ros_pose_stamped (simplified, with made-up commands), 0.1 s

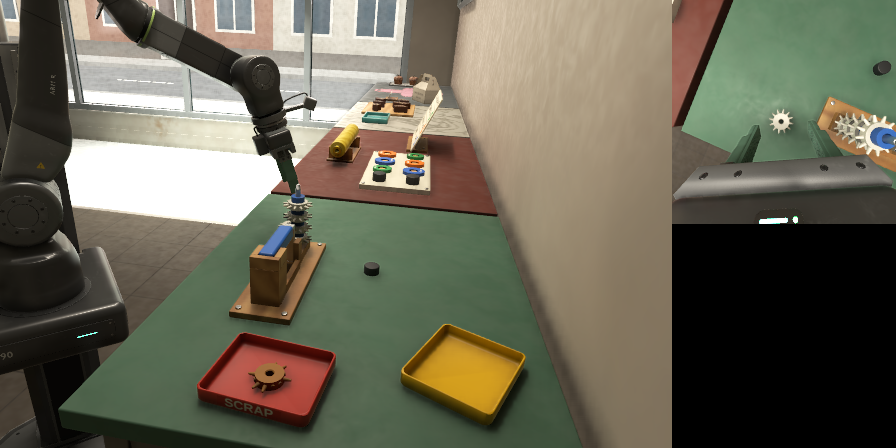R 150 482 965, 7 30 -95, 97 -23 0, 68. Base. Camera 1022 42 1277, -78 50 -38, 53 85 4
pose: {position: {x: 0.1499, y: 0.4824, z: 0.9653}, orientation: {x: -0.776, y: -0.611, z: -0.121, w: 0.097}}
gripper: {position: 0.0681}
base: {forward: 0.0000, left: 0.0000, turn_left: 0.000}

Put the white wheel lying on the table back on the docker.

pose: {position: {x: 0.1421, y: 0.4851, z: 0.9184}, orientation: {x: -0.782, y: -0.605, z: -0.117, w: 0.093}}
